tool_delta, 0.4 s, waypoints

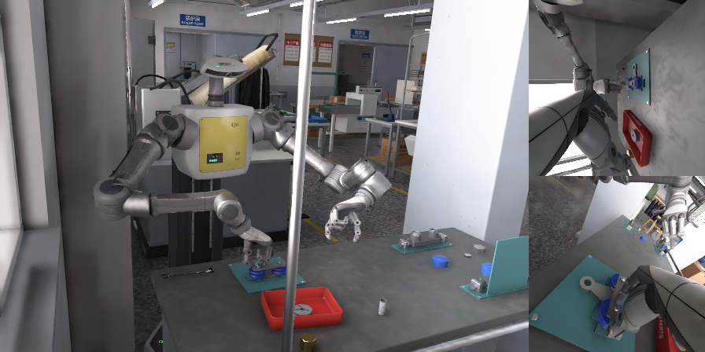R 4 630 1263, -2 100 -1, 95 2 31, 5, tips 17 35 122, 19 66 124, 7 48 75, -11 45 67. L 271 525 1270, -11 64 -76, 99 4 -10, 43, tips 12 -10 134, 16 -91 135, 7 -47 80, -11 -43 71. Camera 678, 1 25 97, 100 -4 0

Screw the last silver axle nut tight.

R499500501498501439501t501500500i500500500m500499505r500498503 L501500500500500501501t500500500i500499500m500500500r500500499
